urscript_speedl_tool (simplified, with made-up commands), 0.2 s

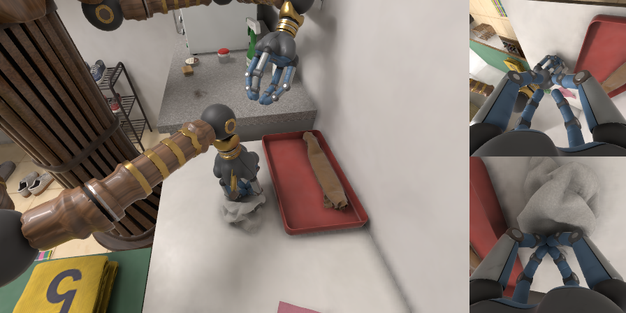R 7 584 393, 21 98 0, -69 14 71, 9, tips 0 -16 173, 12 -2 172, -1 13 172, -11 0 171. L 58 360 570, -40 74 -54, 44 67 59, 31, tips 0 25 179, 26 0 179, 0 -25 179, -25 0 179. Base. Camera 1419, -4 74 68, 100 5 0

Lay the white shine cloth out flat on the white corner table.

right: speedl(in_tool([0.008, -0.001, 0.000, 0.00, 0.00, 0.00]), a=5)
right: rq_move(255)
right: set_thumb([0.000, 0.013, -0.005])
right: set_index([-0.014, 0.001, -0.009])
right: set_middle([-0.001, -0.016, -0.008])
right: set_ring([0.016, 0.001, -0.008])
left: speedl(in_tool([0.000, 0.000, 0.000, 0.00, 0.00, 0.00]), a=5)
left: rq_move(214)
left: set_thumb([0.000, 0.000, 0.000])
left: set_index([0.000, 0.000, 0.000])
left: set_middle([0.000, 0.000, 0.000])
left: set_ring([0.000, 0.000, 0.000])
set_base([0.000, 0.000, 0.00])
